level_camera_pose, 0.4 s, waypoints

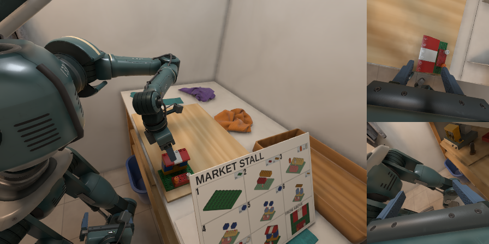R -199 580 282, -42 42 80, 89 35 28, 110. L -17 423 434, 30 95 13, 43 -1 -90, 64. Base. Camera 1361, 5 57 82, 100 -8 0
R450645320458542580589535528110 L496606358530595513543499410064 B500500500

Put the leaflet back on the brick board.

L524582347516597480539476411064
